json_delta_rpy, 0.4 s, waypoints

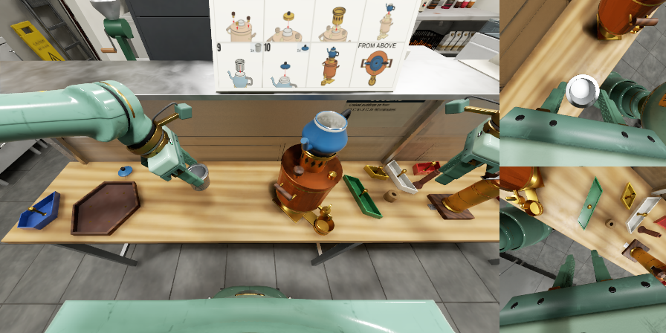R 377 -463 282, -2 -1 -100, 71 -71 -1, 32. L 398 139 265, 15 -35 -92, -91 -42 1, 59. Base. Head 0 52. Camera 148 0 601, 62 0 -78, 0 -100 0

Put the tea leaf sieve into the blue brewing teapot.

{"right": {"position": {"x": -0.2, "y": 0.1, "z": 0.1}, "rotation": {"roll": 0.1, "pitch": 0.0, "yaw": 0.0}}, "left": {"position": {"x": 15.7, "y": -104.5, "z": 99.0}, "rotation": {"roll": -0.4, "pitch": -0.1, "yaw": -4.1}, "grip": 0.45}}
